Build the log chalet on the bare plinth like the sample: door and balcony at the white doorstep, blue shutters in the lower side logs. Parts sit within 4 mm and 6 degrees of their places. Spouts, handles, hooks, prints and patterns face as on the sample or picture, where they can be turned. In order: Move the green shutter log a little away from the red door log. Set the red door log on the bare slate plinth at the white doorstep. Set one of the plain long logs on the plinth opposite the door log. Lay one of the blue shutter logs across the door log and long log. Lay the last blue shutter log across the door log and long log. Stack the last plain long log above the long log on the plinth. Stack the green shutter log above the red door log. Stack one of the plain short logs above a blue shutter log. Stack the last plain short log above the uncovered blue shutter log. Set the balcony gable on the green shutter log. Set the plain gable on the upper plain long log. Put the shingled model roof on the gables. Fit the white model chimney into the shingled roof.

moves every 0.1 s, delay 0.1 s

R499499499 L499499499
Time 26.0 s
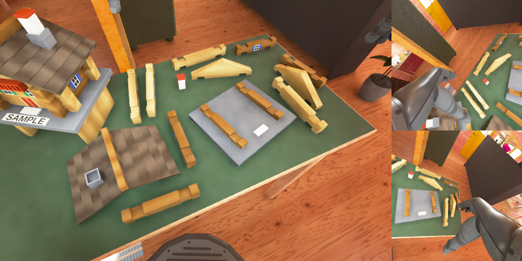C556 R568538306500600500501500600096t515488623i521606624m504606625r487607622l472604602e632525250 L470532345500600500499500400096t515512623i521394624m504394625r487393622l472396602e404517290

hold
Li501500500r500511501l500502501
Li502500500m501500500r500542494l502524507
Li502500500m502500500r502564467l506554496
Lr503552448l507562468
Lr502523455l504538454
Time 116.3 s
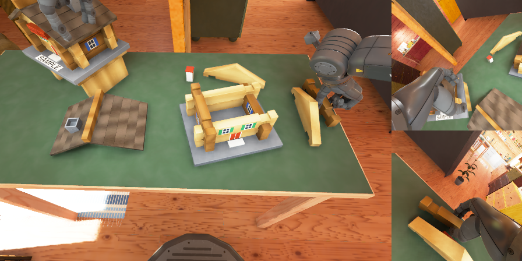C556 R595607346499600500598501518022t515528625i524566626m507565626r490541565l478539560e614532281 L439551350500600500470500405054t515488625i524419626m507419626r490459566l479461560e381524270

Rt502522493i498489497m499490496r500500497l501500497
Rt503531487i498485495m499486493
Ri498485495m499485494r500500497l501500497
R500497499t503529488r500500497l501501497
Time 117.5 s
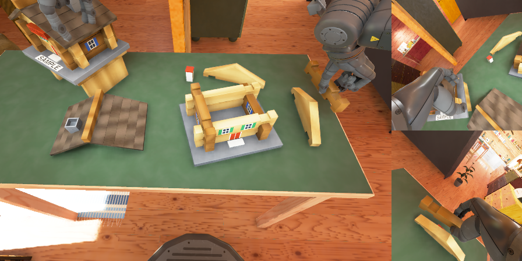C556 R584586344499600501598500519018t515531624i523564625m506563625r490542557l478541552e611522281 L439551350500600500470500405054t515488625i524419626m507419626r490459566l479461560e381524270

R447483486500498500500r499501499
R444488486500498500500i499492497m500492497r499501499
R444491486499497500500t501516495e464482517
R444495485t501515495e459481517
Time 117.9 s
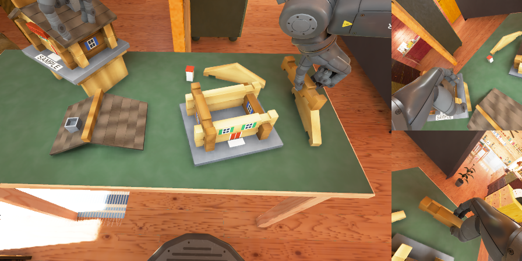C556 R562580338500600501597500523018t515530624i524564625m506563625r490543556l478541551e600515287 L439550350500600500470500405054t515488625i524419626m507419626r490459566l479461560e381524270

R444497485500498501500e455480515
R452502487500498501500t501518495e461485512
R467508491t502520493i499491497m499490496e470493510
R483510495t502521493i498490497
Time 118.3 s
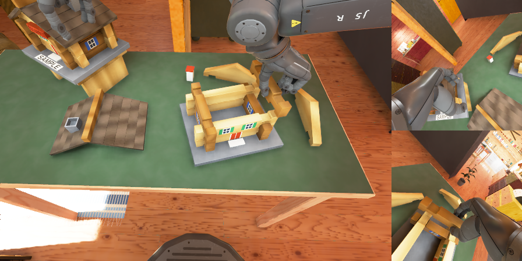C556 R543581333500600500597500525018t514530624i524563625m506563625r490543556l478541551e585509292 L439551350500600500470500405054t515488625i524419626m507419626r490459566l479461560e382524270

R494508497
R499503499
hold
hold
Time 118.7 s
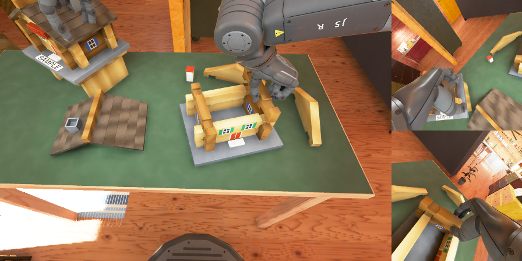C556 R541584333499600500597501525018t514531624i523564625m506563625r490543556l478541551e583510293 L439551350500600500470500405054t515488625i524419626m507419626r490459566l479461560e381524270

hold
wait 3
R502499498
hold
R502499499
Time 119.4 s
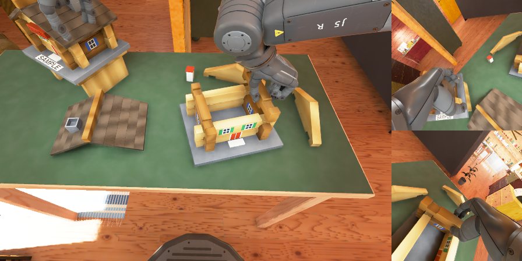C556 R541584332499600500597501525018t514531624i523564625m506563625r490543556l478541551e583510293 L439551350500600500470500405054t515488625i524419626m507419626r490459566l479461560e381524270

hold
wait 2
R501501499501499499500
R501504499501498498500
R501508499
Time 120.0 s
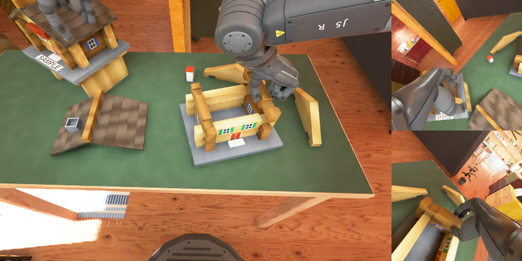C556 R541584333500600500597500525018t514531624i523564625m506563625r490543556l478541551e583510293 L439551350500600500470500405054t515488625i524419626m507419626r490459566l479461560e381524270

R501510499
R501512499t502519494
R501511499
R501508499501500500500
